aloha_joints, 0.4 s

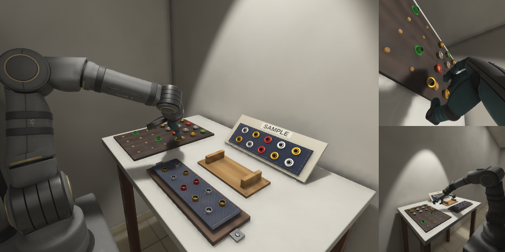R joints -90 25 -98 117 79 61 -117, 471 123 44, 33 0 -94, 35 93 13, 22, tips 13 16 90, 14 63 91, 5 36 62. Torso joints 381. Base. Camera 106 -458 359, 54 75 -38, 81 -58 0
[-1.565, 0.442, -1.719, 2.038, 1.371, 1.071, -2.042, 0.27, 0.013, 0.016, 0.090, 0.014, 0.063, 0.091, 0.005, 0.036, 0.062, 0.381, 0.000, 0.000, 0.000]

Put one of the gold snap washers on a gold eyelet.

[-1.321, 0.447, -1.405, 1.950, 1.417, 1.091, -2.229, 0.27, 0.013, 0.016, 0.090, 0.014, 0.063, 0.091, 0.005, 0.036, 0.062, 0.381, 0.000, 0.000, 0.000]
